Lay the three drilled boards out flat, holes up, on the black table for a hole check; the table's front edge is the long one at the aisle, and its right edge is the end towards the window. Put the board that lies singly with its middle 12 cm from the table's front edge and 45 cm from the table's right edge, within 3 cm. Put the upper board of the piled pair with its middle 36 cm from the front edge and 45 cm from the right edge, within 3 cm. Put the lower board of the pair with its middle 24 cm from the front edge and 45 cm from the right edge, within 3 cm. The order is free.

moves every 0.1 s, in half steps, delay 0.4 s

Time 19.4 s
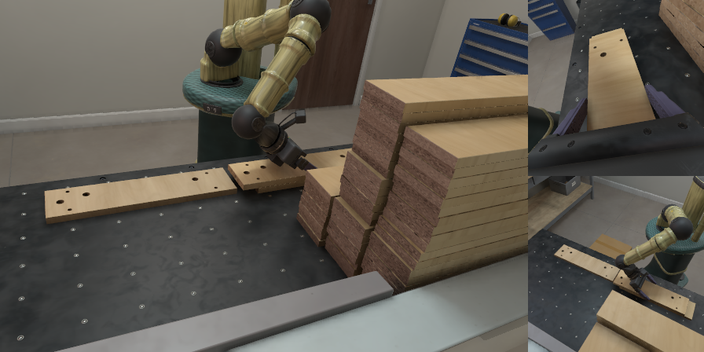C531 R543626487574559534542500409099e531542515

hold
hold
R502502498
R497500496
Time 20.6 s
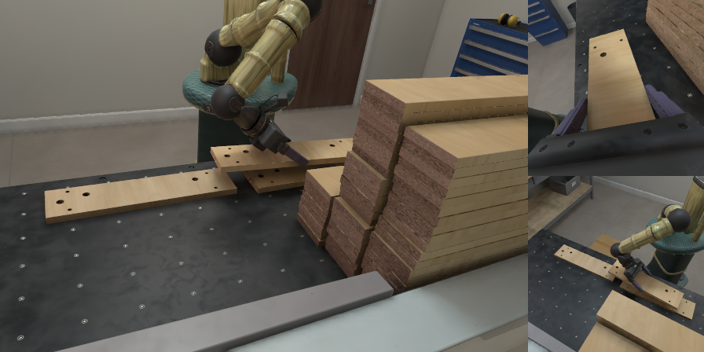C531 R530617484577559525531500405099e525535515

R407502453500536502500
R410502448500538500500e450498483
R418502447500540500500e457500486
R426502443500542500500e464496493
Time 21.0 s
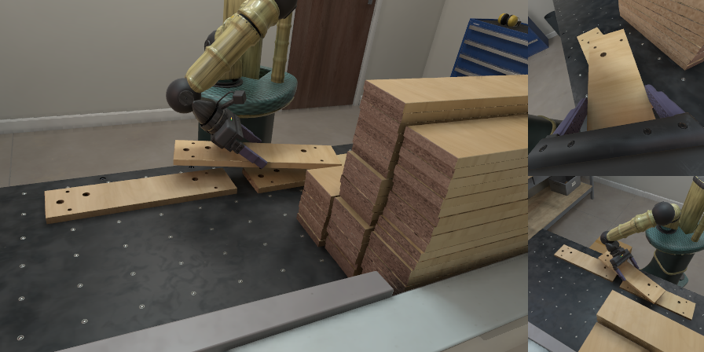C531 R508617477580559508510500400099e509533507

R433502442500544502500e471492498
R441504440500546502500e480490502
R453502438500548500500e491488506
R461502436500548500500e502488508
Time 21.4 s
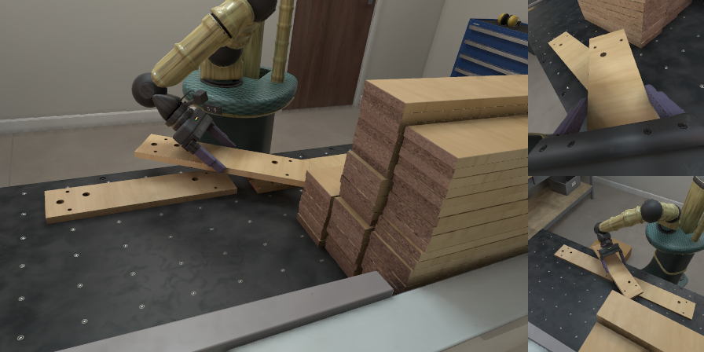C531 R489616466579559484480500402099e498535502

R469502437500546502500
R477502437498548502500
R484502438498548502500
R488502441500546502500e540488519
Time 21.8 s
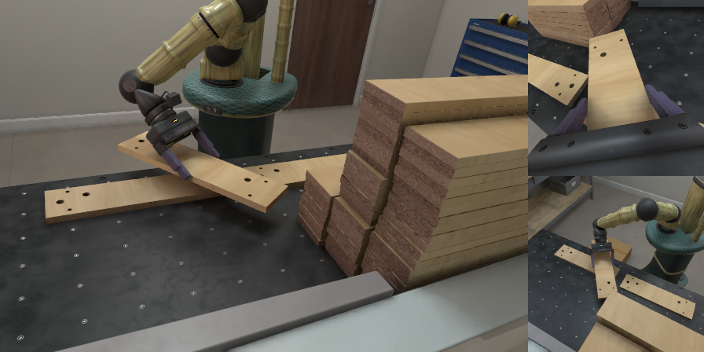C531 R476617453569559458447501415099e492536501

R492502440500548500500
R499502441498548500500
R501500443498548502500
R503500444500548502500e558496525
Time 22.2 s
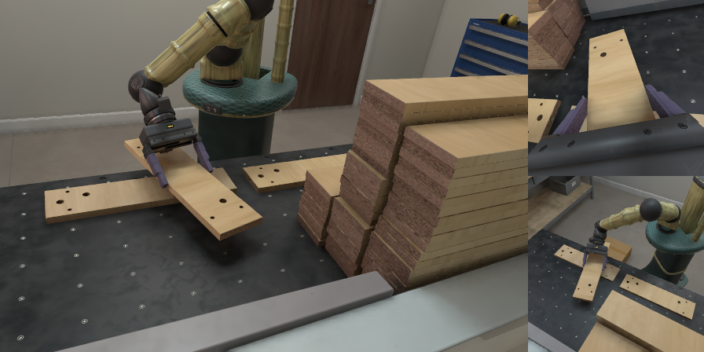C531 R471617442551559438423500436099e496534502

R508502446500546502500
R510502445498546502500e564512524
R510500447498548502500e562516524
R512498447498546502500e549510523
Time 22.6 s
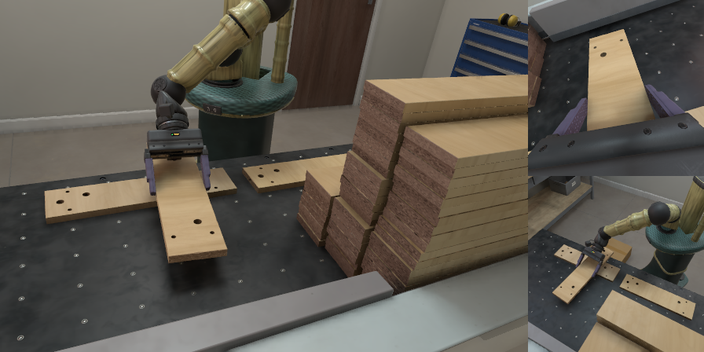C531 R469617429525559424405500469099e506535505

R514498448498546500500
R515500450498546500500
R517502452500546502500
R517504452500546502500
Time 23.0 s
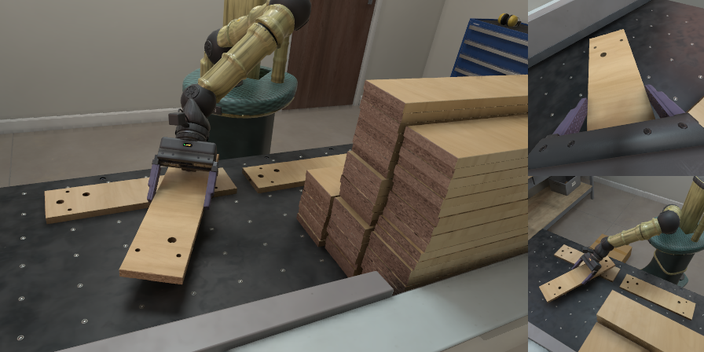C531 R470617417492560420400500510099e518539508

R517504452498546500500e484516483
R519508453498546500500e479528474
R520510457498542502500e473538469
R517514460498538502500e471552465
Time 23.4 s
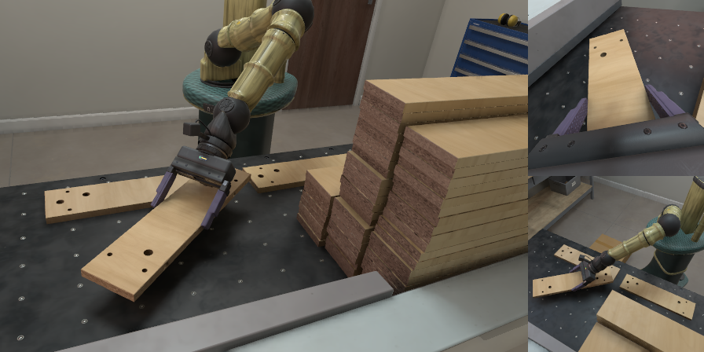C531 R472617407464560428411500545099e520541508

R513516465498532502500e475562466
R514516469498528500500e478568470
R513522473498522500500e476572472
R509532476498516500500
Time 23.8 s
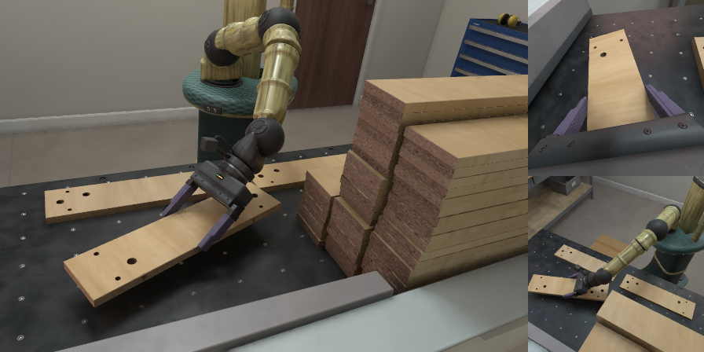C531 R475618399444560443429500570099e513550500

R504538481498510500500
R506534487
R504524489
R506516489
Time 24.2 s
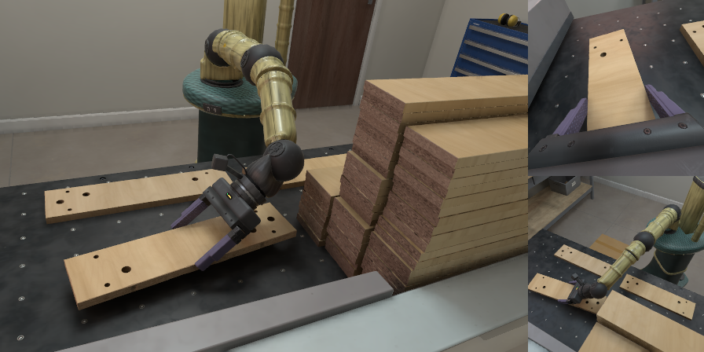C531 R477622394432560458447500585099e505570492

R504512489500500502511
hold
R502508489500500500500
hold
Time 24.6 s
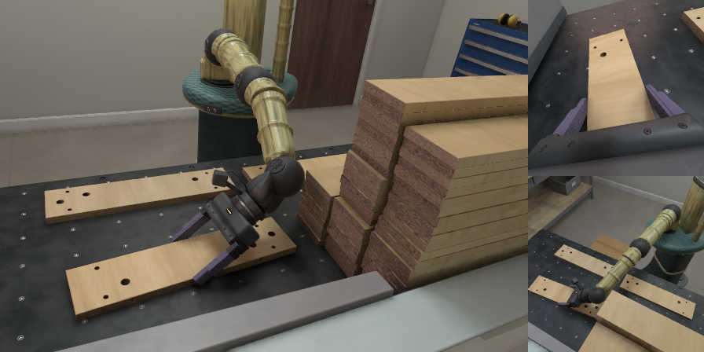C531 R477629393430560460451501587099e502582490

R504504491
hold
hold
hold
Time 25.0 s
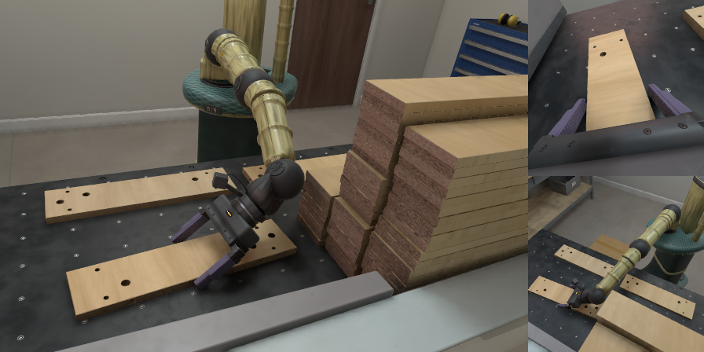C531 R477630393430559460451501587110e502584490

hold
hold
R504506487
R503506485
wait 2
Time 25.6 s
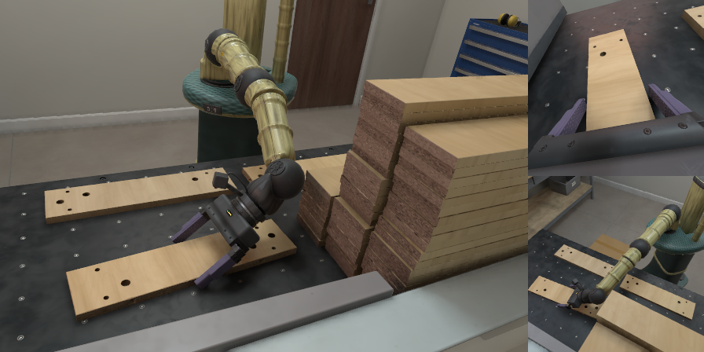C531 R478630393430559460451501587110e503583490

hold
R504478491500498500500
R507454495500494500500
R511452504500488500500
